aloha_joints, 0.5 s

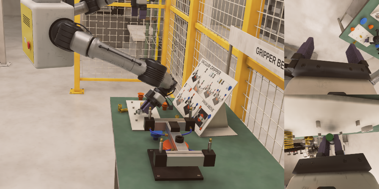R joints 68 38 -98 84 107 -98 46, 424 -228 39, -70 0 -72, 1 -100 0, 17. L joints 96 35 -69 78 90 -115 43, 596 246 429, 0 0 -100, 0 -100 0, 94. Torso joints 368. Camera -401 -1733 740, 44 83 -34, 89 -45 6
[1.677, 0.610, -1.202, 1.353, 1.565, -2.009, 0.758, 1.00, 1.190, 0.655, -1.709, 1.458, 1.861, -1.708, 0.795, 0.18, 0.368]

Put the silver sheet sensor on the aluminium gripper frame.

[1.678, 0.610, -1.202, 1.352, 1.565, -2.010, 0.757, 1.00, 1.322, 0.999, -1.692, 1.845, 1.701, -1.621, 0.809, 0.00, 0.368]
